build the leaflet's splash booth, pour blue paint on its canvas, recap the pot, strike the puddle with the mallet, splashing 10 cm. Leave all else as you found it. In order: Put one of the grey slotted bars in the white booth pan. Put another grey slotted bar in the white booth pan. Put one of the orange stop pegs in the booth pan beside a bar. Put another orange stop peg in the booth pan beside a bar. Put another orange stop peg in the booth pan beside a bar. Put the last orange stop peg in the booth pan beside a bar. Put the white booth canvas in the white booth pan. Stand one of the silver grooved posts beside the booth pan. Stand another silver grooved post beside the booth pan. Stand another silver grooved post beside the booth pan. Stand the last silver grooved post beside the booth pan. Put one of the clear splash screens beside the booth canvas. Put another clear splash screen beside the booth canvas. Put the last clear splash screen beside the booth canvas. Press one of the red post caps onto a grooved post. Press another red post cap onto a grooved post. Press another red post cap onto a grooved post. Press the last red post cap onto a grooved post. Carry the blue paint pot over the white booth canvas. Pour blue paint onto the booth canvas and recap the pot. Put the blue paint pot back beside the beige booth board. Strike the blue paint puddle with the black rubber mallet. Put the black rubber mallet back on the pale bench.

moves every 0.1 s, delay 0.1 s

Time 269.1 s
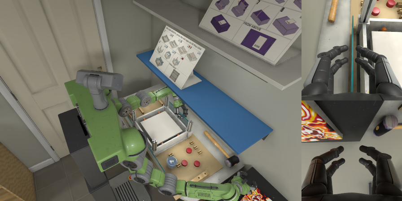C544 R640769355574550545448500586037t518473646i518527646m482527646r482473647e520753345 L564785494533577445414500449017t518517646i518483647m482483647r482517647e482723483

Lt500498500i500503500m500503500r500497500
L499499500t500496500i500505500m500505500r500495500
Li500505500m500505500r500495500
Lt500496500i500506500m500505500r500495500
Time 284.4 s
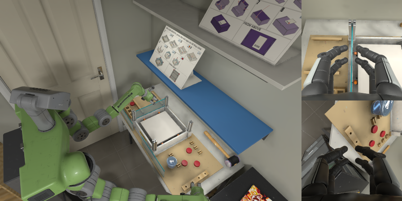C544 R560778345507585553511447584017t518483646i518516647m482517647r482483647e479736320 L505756514554577533551501414018t518517647i518483647m482483646r482517646e415731445

R470506518507508532500
R470506519506509532500
R470506519506509531500e512490502
R470507519506509531500e509501502
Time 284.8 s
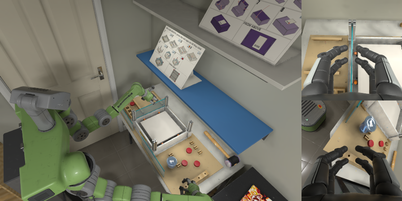C544 R547780353477575562545452575017t518483646i518516647m482517647r482483647e484728321 L505756514554577533551501414018t518517647i518483647m482483646r482517646e415731445

R470507519506510531500e506505502
R469506520506510531500e503507502
R470505520507509530500e500510502
R471505519507509529500e497513502
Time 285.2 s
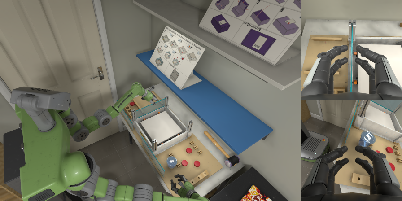C544 R534783362457554572573474563017t518483646i518516647m482517647r482483647e486729321 L505756514554577533551501414018t518517647i518483647m482483646r482517646e415731445

R474504516506508525500e495514502
R480503513505506519500e494512502
R487501508503504512500e496509501
Re499504501
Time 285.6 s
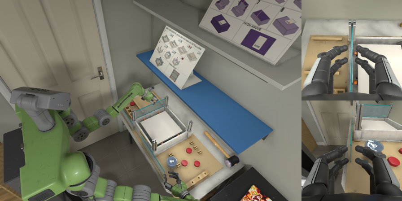C544 R524784369451531581585498552017t518483646i518516647m482517647r482483647e483735322 L505756514554577533551501414018t518517647i518483647m482483646r482517646e415731445

R498498500501500501500
R499499500
hold
hold
